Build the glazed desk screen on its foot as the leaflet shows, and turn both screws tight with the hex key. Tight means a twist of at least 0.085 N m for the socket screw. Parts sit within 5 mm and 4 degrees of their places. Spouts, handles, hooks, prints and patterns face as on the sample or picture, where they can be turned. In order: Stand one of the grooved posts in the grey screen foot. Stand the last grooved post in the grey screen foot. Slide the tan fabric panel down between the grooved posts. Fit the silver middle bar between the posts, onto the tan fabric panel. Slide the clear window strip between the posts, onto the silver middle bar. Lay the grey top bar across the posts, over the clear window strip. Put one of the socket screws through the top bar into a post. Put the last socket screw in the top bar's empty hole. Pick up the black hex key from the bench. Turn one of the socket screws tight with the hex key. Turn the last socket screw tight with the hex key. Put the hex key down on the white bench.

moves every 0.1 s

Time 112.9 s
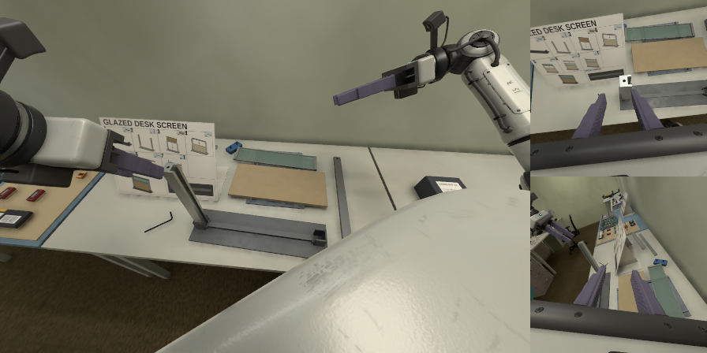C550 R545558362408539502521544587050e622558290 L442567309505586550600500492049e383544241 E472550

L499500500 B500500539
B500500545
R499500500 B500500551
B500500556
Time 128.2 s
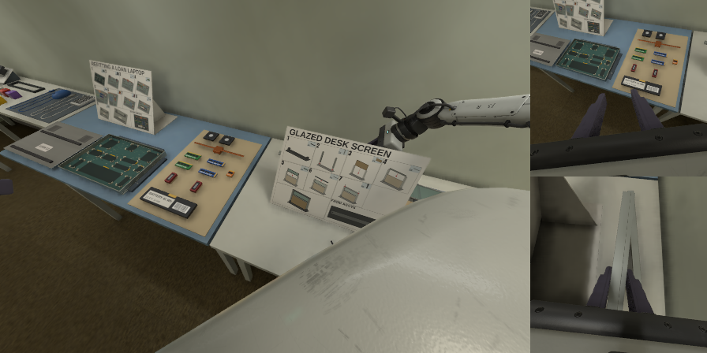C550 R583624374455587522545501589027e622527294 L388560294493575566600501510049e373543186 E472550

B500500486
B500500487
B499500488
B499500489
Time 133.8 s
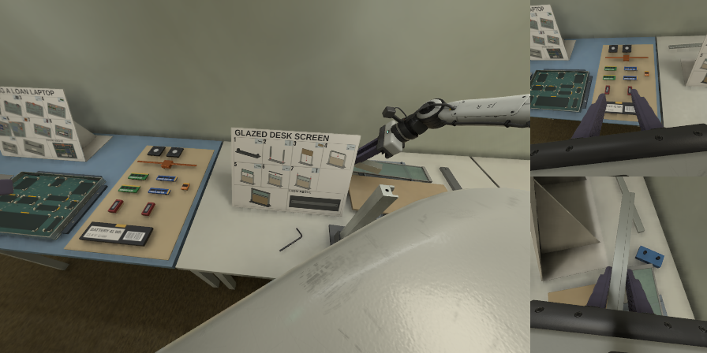C550 R583624374455587522545501589027e622527295 L388560294493575566600501510049e373543185 E472550

B500500497
B499500490
B499500480
L501500500 B499500469
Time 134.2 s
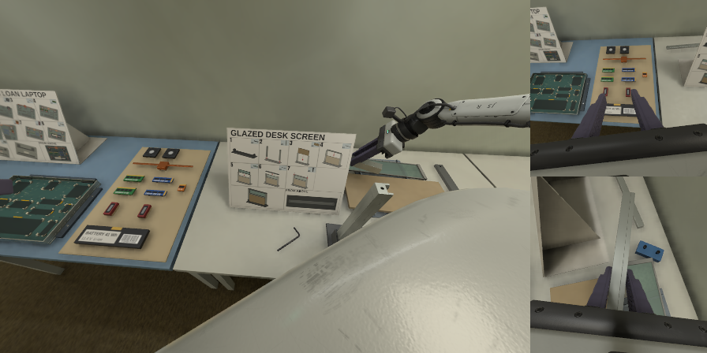C550 R583624374455587522545501589027e622527295 L388560294493575566600501510049e373543185 E472550

R501500500 L501500501 B498500460
B497500451
R501499499 B497500444
R501499499 B497500437
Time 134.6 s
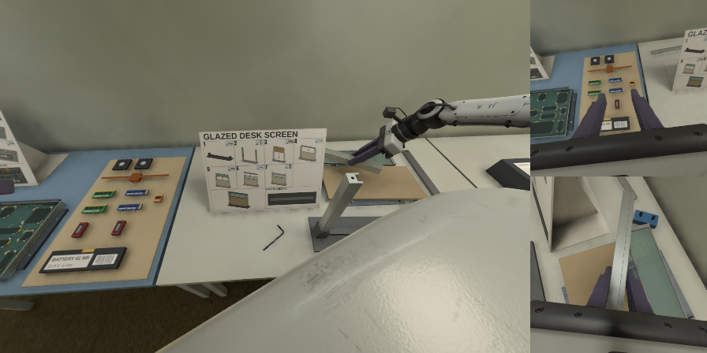C550 R583624374455587522545501589027e622527295 L388560295493575566600501510049e373543186 E472550

L500500501 B497501431
B496501427
R500499500 B496500424
B496500423
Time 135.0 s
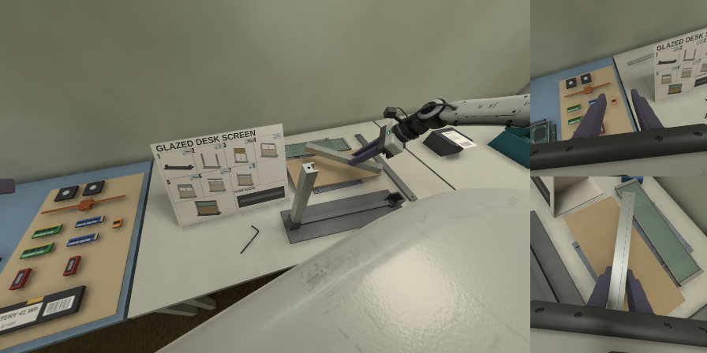C550 R583624374455587522545501589027e624526291 L388560295493575566600500510049e372544190 E472550

R501500500 B496500422
B496500423
B496500425
B497501429
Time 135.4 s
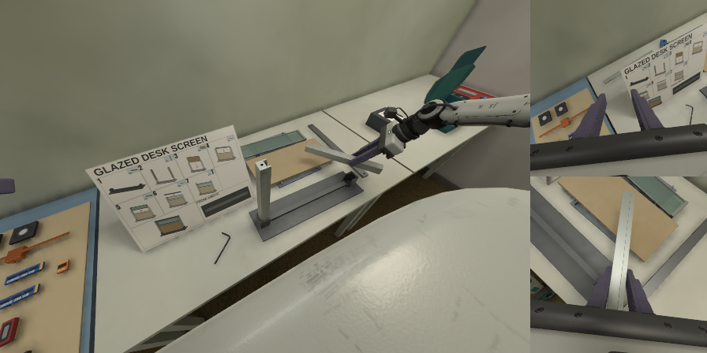C550 R583624374455587522545501589027e622526295 L388560295493575566600501510049e373544186 E472550

R499499500 B497501434
B497500440
B497500448
R500500500 B498500456
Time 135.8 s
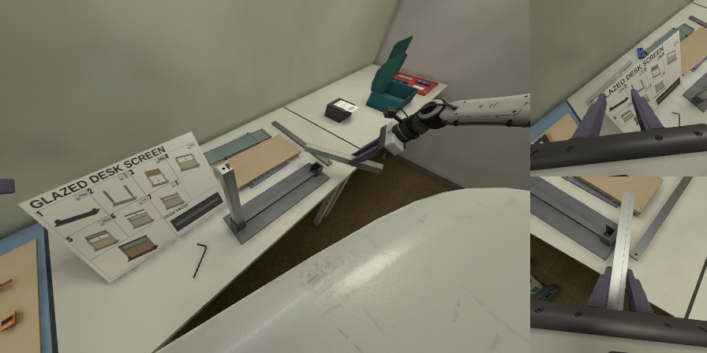C550 R583624374455587522545501589027e622526295 L388560295493575566600501510049e373544186 E472550

L499500499 B498500464
R499499501 B499500474
L500500499 B499500484
R498500500 L499500499
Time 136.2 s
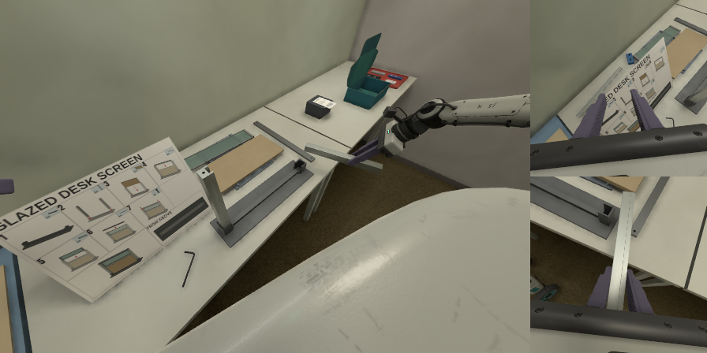C550 R583624374455587522545501589027e622527295 L388560295493575566599501510049e373543186 E472550

R498500500
hold
hold
hold
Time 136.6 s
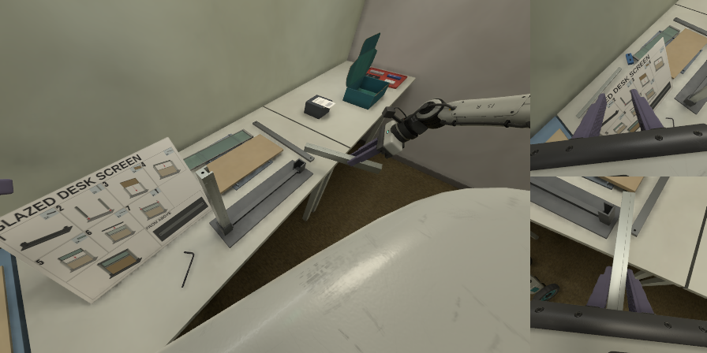C550 R583624374455587522545501589027e622527295 L388560294493575566600501510049e373543186 E472550

hold
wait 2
R498492500501498499500
R495482501503496498500
R491467502506494497500
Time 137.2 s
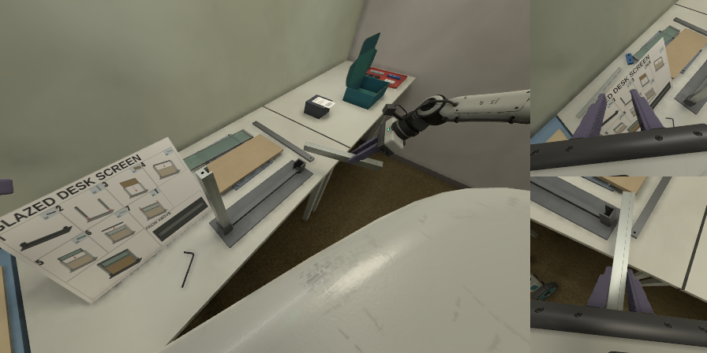C550 R582621374456587522542498591027e621524295 L387560294493575566599501510049e373543185 E472550

R487457502507491495500
R484450502508489494500
R481449502509488494500
R480450503510488494500
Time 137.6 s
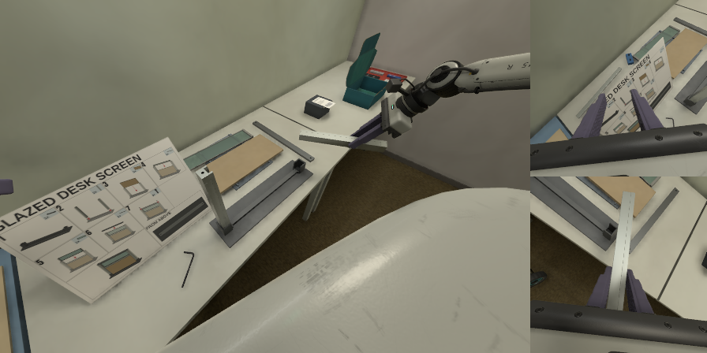C550 R575600375461588527527483595027e619509291 L388560294493575566599501510049e373543186 E472550

R479453503510487493500
R479458504511487493500
R479464504511487493500e491480494
R481471503511487493500
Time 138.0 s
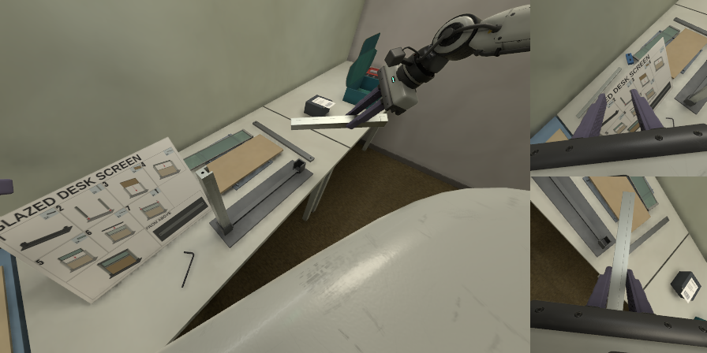C550 R566581377465587534505465594027e615498287 L388560294493575566599501510049e373543186 E472550

R484478503511487493500
R485483503511486493500
R486486503510486493500
R488489503510487493500
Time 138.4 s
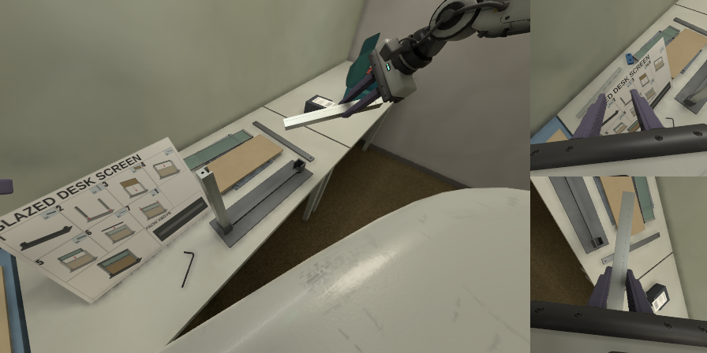C550 R559573378467585541481451585027e613494286 L388560294493575566599501510049e373543186 E472550

R489492503511487493500
R489493502511487493500
R490495502511487493500
R491496503511487493500
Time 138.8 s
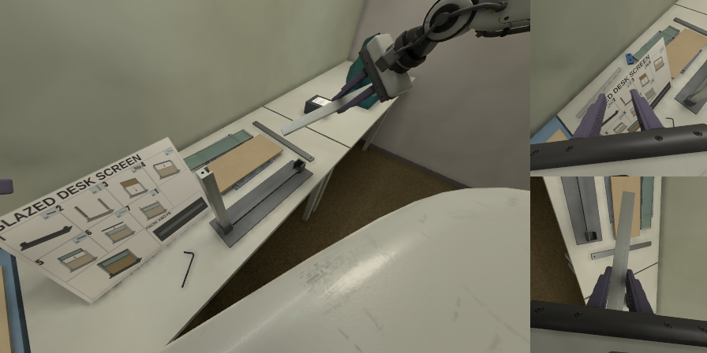C550 R554570379468581549458442570027e613493285 L388560294493575566600501510049e373543186 E472550

R491498502510487493500
R492498502510487493500
R492499502511487493500
R492500502511486493500
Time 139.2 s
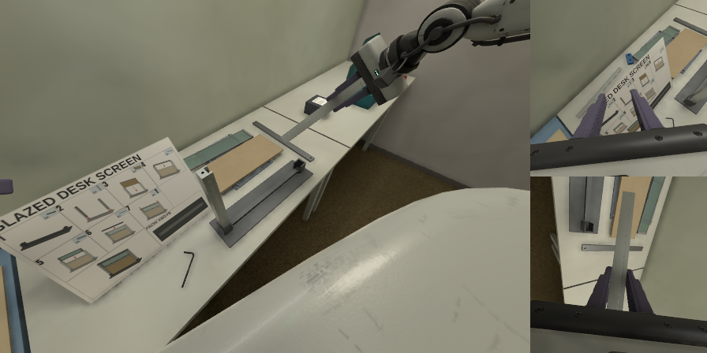C550 R551570380467576555439438549027e613493284 L388560294493575566600501510049e373543186 E472550

R492500501510486493500e498497500
R493500501510487492500e497496500
R493500501511487492500
R493501501511487493500
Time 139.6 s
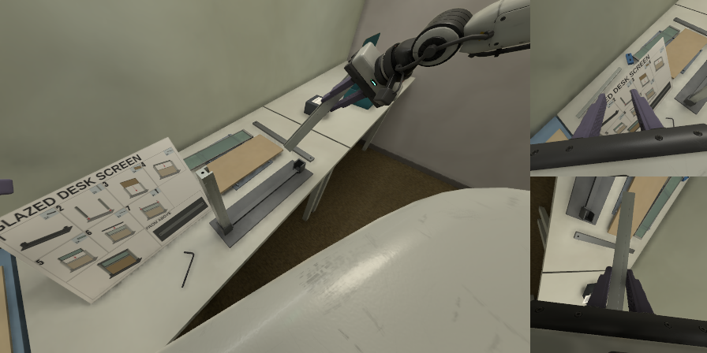C550 R547570381464571560423441524027e612492285 L388560294493575566600501510049e373543186 E472550

R493502501511487493500
R494502501510487492500
R493502501510487492500
R493502501511487493500
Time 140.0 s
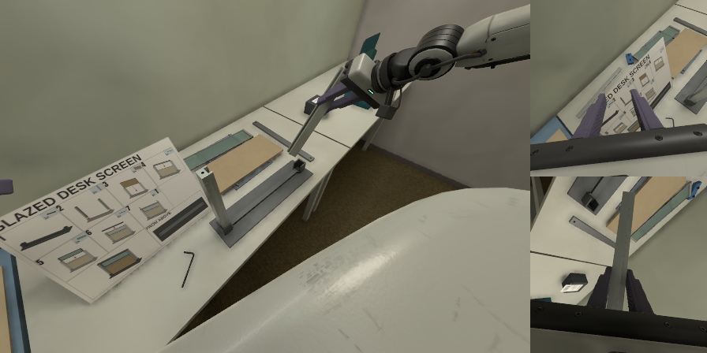C550 R544571382460566564414449499027e612492285 L388560294493575566600501510049e373543186 E472550

R494502501511487493500
R494502500510487493500
R494503500510487493500
R494503500511487492500
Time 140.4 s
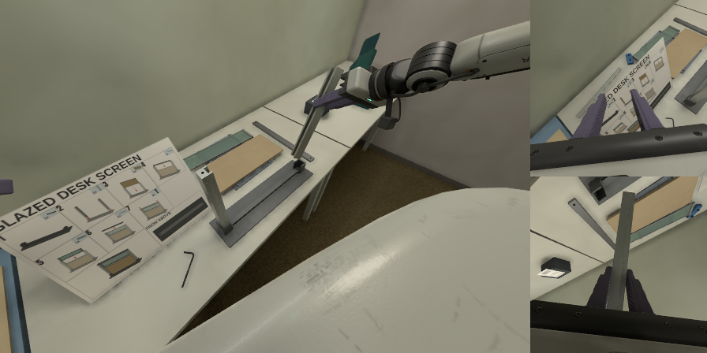C550 R542572382454560565412461473027e614496286 L388560294493575566600501510049e373543186 E472550

R494504500511487492500
R494505500511487493500
R495505501511487493500
R495505500510487492500
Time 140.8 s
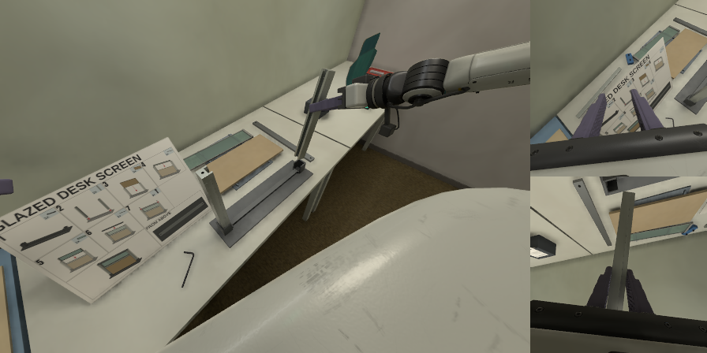C550 R539574382448555565415476453027e618503287 L388560294493575566600501510049e373543186 E472550

R495506499510487492500
R495506500510488493500
R496509500509489494500
R497514500506492496500
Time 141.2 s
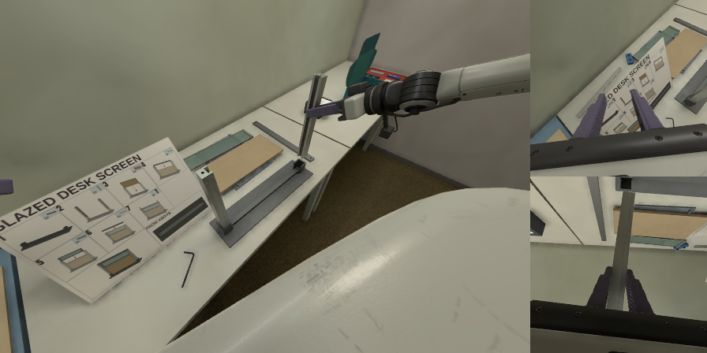C550 R537578382441551562426496433027e618506290 L388560294493575566600501510049e373543186 E472550

R498517500503496498500
R500515500501499499500
R500509500
R500504499
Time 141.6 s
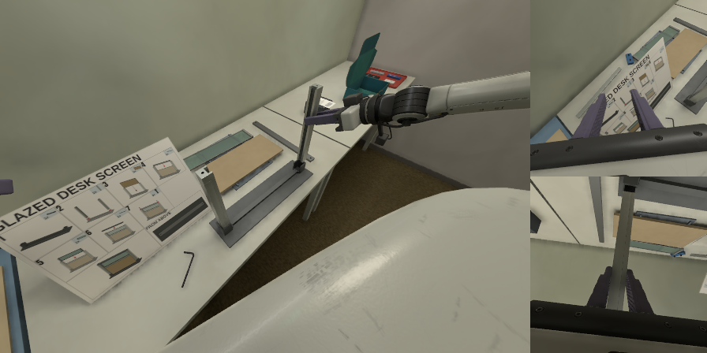C550 R536584382440551562428500430027e620513291 L388560294493575566600501510049e373543185 E472550

hold
hold
hold
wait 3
R500501501
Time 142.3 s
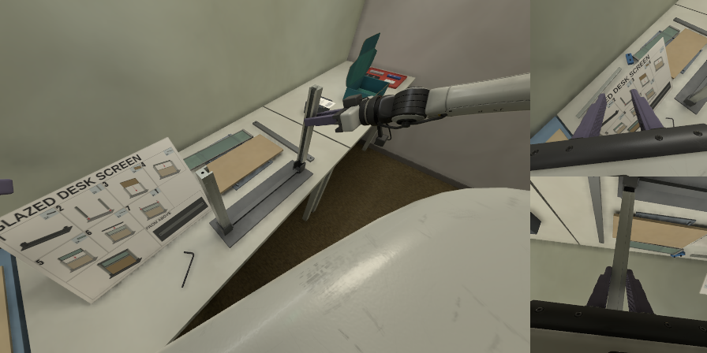C550 R536584382440551562428500430027e621514291 L388560294493575566600501510049e373543186 E472550

R499504501
R499507501501500501500
R499508501
R499509501
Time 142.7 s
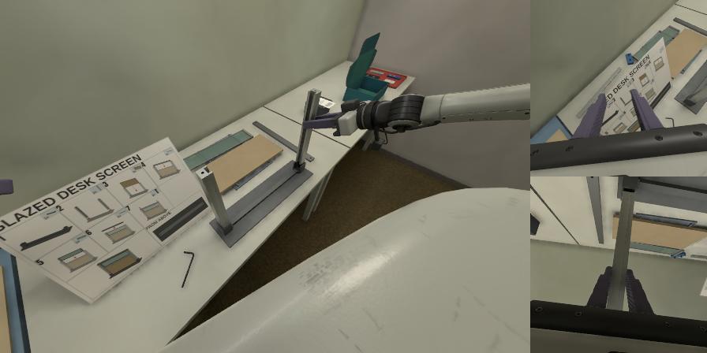C550 R536588383439550562428499430027e622519292 L388560294493575566600501510049e373543186 E472550

R500510500
R500512500
R501514501
R501516501
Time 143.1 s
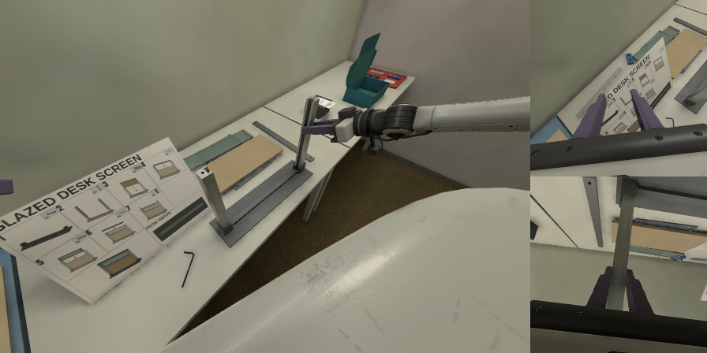C550 R536593383439550562428499430027e623525292 L388560294493575566600501510049e373543186 E472550

R501516500
R501515500
R501512500
R500508501
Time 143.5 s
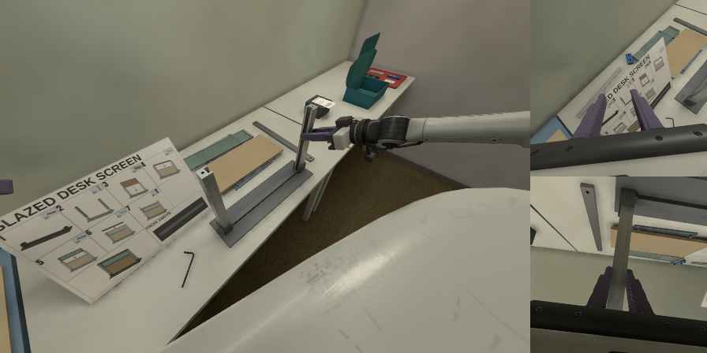C550 R536600383439550562428499430027e624531293 L388560294493575566600501510049e373543186 E472550

R500504500
hold
hold
hold
R500502501500500500523
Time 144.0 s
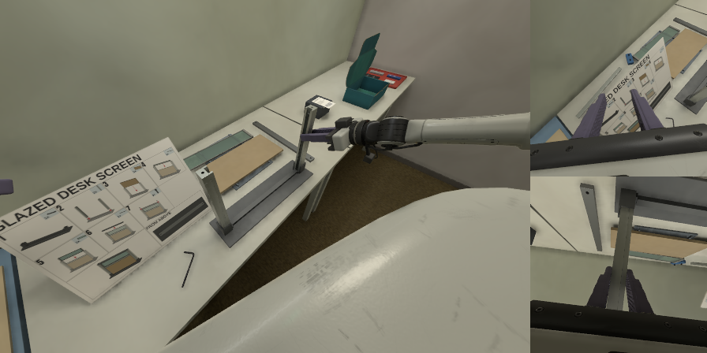C550 R535600383439549562428499430027e624532293 L388560294493575566600501510049e373543186 E472550

hold
hold
hold
R500500501
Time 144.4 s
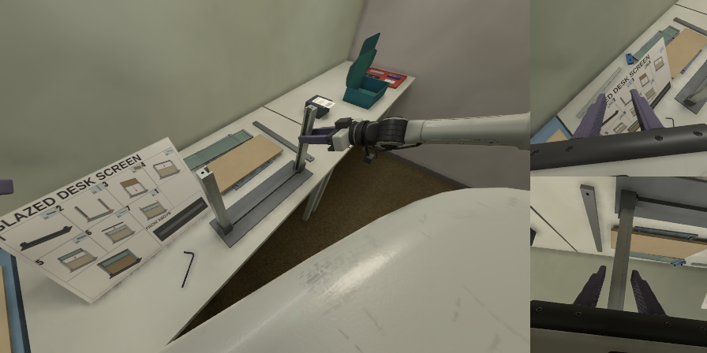C550 R536601383439550562428499430050e624533293 L388560294493575566600501510049e373543185 E472550

hold
hold
hold
hold
hold
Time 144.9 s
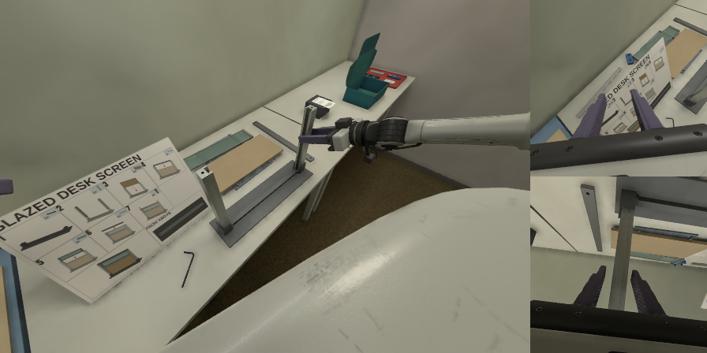C550 R536601383439550562428499430050e624533293 L388560294493575566600501510049e373543186 E472550

hold
hold
hold
hold
hold
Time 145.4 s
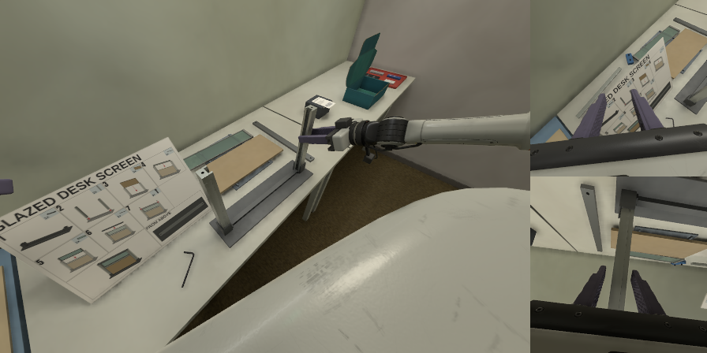C550 R536601383439550562428499430050e624533293 L388560294493575566600501510049e373543186 E472550

hold
hold
R502497498
R505492495
R509485491
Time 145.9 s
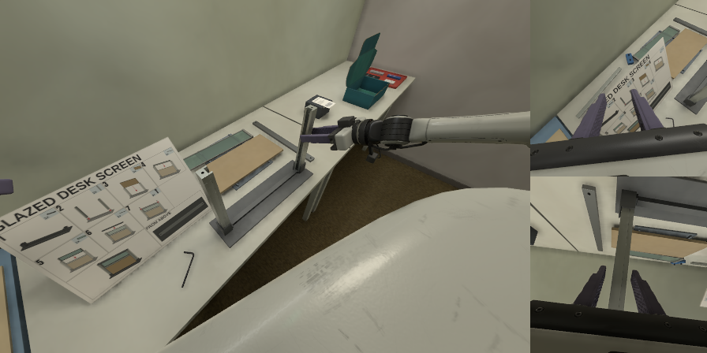C550 R537598381439550562428499430050e624530292 L388560294493575566600501510049e373543186 E472550

R511479487
R514477485
R515474485
R513471487
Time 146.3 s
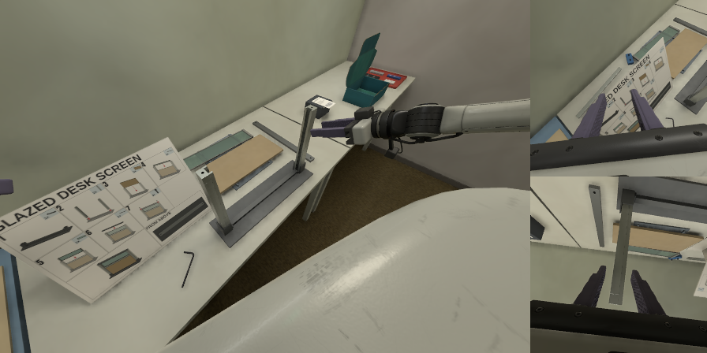C550 R543589376439549562428499430050e626518283 L388560294493575566600501510049e373543186 E472550

R509467490500500500500
R505463494e485454486
R502460497
R499460500
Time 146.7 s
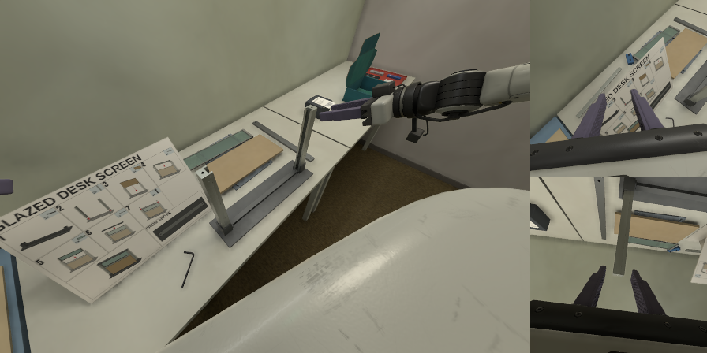C550 R546570373439550562428499431050e620498276 L388560294493575566599501510049e373543186 E472550

R499463500
R500472500
R500482500
R500492501
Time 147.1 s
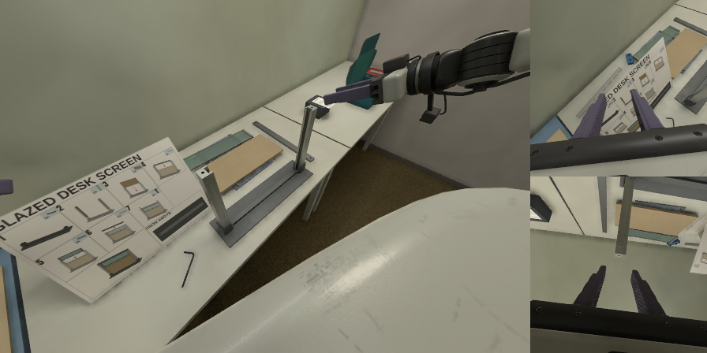C550 R546560373439550562428499430050e611485272 L388560294493575566599501510049e373543186 E472550

hold
hold
R500500500
B501500501
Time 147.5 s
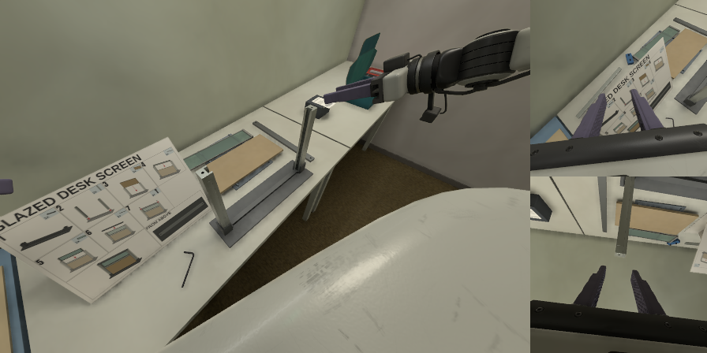C550 R545559373439549562428499430050e611485272 L388560294493575566600501510049e373543186 E472550

B509500511
B522501528
R497501502 L498502501 B535501544
B541502550
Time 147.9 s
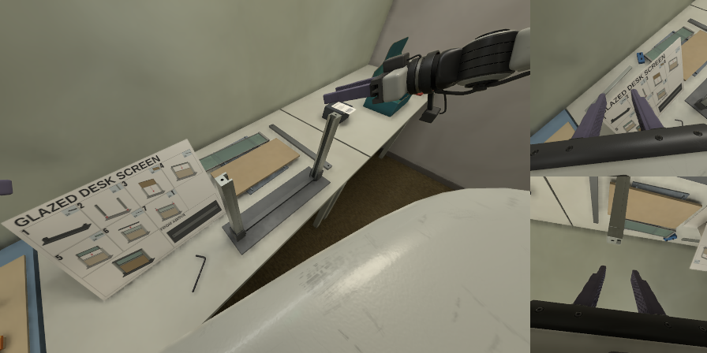C550 R545559373439549562428499430050e613485268 L387560294493575566599501510049e373543186 E472550

B537502546
L500499499 B526501533
L501498498 B511500514
R504499498 L503498499
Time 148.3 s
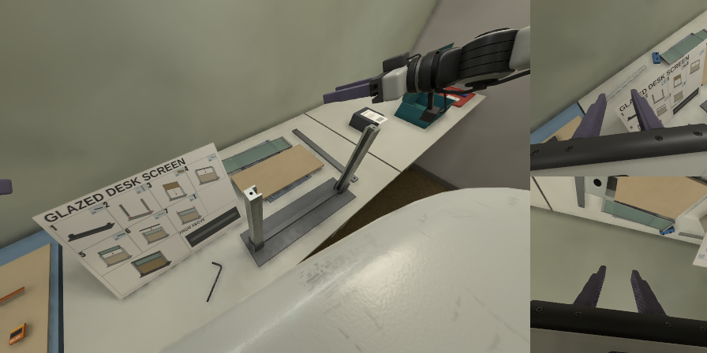C550 R545559373439550562428499430050e611485272 L388560294493575566600500510049e373543185 E472550

hold
hold
hold
hold
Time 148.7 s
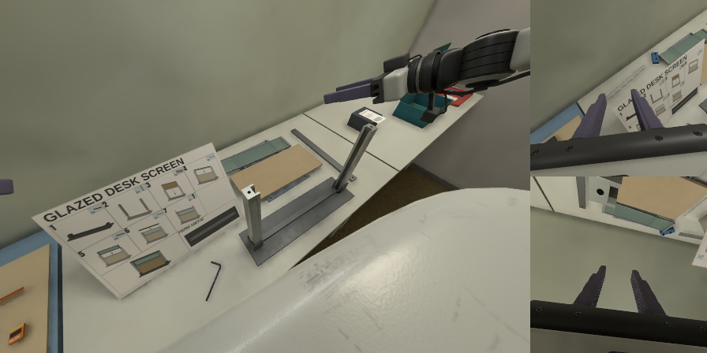C550 R546559373439549562428499430050e611485272 L388560294493575566600501510049e373543185 E472550

hold
hold
hold
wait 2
R494505499499499501520
